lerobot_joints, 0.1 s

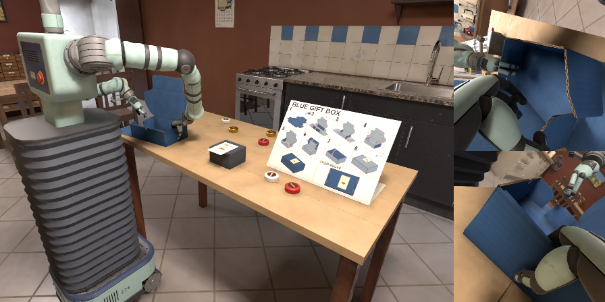R joints 82 41 -128 77 1 41 39, 429 -134 27, -2 14 -99, -16 98 14, 3, tips 13 30 104, 18 45 105, 1 46 105. L joints 18 37 -34 118 69 -75 -31, 395 110 94, 43 4 -90, 3 100 5, 28, tips 13 -11 91, 13 -67 92, 5 -37 62. Torso joints 328. Base. Camera -391 -1217 545, 68 61 -41, 67 -74 1
{"right_j1.pos": 82.2, "right_j2.pos": 40.6, "right_j3.pos": -128.3, "right_j4.pos": 76.8, "right_j5.pos": 1.5, "right_j6.pos": 40.6, "right_j7.pos": 39.4, "right_grip.pos": 4, "right_thumb_x.pos": 12.7, "right_thumb_y.pos": 30.0, "right_thumb_z.pos": 103.7, "right_index_x.pos": 17.6, "right_index_y.pos": 45.3, "right_index_z.pos": 105.3, "right_middle_x.pos": 0.6, "right_middle_y.pos": 45.8, "right_middle_z.pos": 104.5, "left_j1.pos": 18.5, "left_j2.pos": 37.1, "left_j3.pos": -33.9, "left_j4.pos": 117.6, "left_j5.pos": 69.5, "left_j6.pos": -75.3, "left_j7.pos": -30.7, "left_grip.pos": 35, "left_thumb_x.pos": 13.2, "left_thumb_y.pos": -11.2, "left_thumb_z.pos": 90.9, "left_index_x.pos": 13.0, "left_index_y.pos": -67.2, "left_index_z.pos": 91.6, "left_middle_x.pos": 5.0, "left_middle_y.pos": -36.8, "left_middle_z.pos": 62.0, "t1.pos": 328.2, "forward.pos": 0.0, "left.pos": 0.0, "turn_left.pos": 0.0}

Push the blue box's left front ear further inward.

{"right_j1.pos": 82.1, "right_j2.pos": 40.4, "right_j3.pos": -128.3, "right_j4.pos": 76.6, "right_j5.pos": 1.5, "right_j6.pos": 40.7, "right_j7.pos": 39.4, "right_grip.pos": 0, "right_thumb_x.pos": 18.0, "right_thumb_y.pos": 64.5, "right_thumb_z.pos": 83.3, "right_index_x.pos": 15.6, "right_index_y.pos": 20.9, "right_index_z.pos": 90.9, "right_middle_x.pos": 4.2, "right_middle_y.pos": 34.8, "right_middle_z.pos": 98.6, "left_j1.pos": 20.4, "left_j2.pos": 39.2, "left_j3.pos": -35.0, "left_j4.pos": 117.4, "left_j5.pos": 78.1, "left_j6.pos": -79.6, "left_j7.pos": -24.8, "left_grip.pos": 36, "left_thumb_x.pos": 13.3, "left_thumb_y.pos": -10.9, "left_thumb_z.pos": 90.9, "left_index_x.pos": 12.9, "left_index_y.pos": -67.4, "left_index_z.pos": 91.6, "left_middle_x.pos": 5.1, "left_middle_y.pos": -37.0, "left_middle_z.pos": 61.9, "t1.pos": 328.2, "forward.pos": 0.0, "left.pos": 0.0, "turn_left.pos": 0.0}
